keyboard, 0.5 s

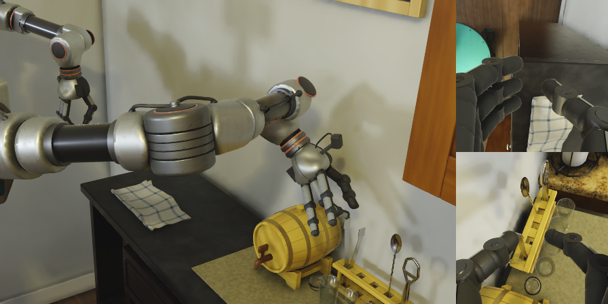R 258 539 984, 65 66 -38, -54 5 -84, 25, tips 0 -23 145, 23 100 132, 0 20 147, -23 102 130. L -422 606 1569, 7 100 5, 82 -9 56, 19, tips 0 19 145, 23 -18 147, 0 -18 146, -23 -18 146. Base. Camera 1685, 1 40 92, 100 -4 0

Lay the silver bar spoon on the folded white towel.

R> d54 f4 s23 k5 q1 l3 index 0 1 -1 ring 0 -1 1
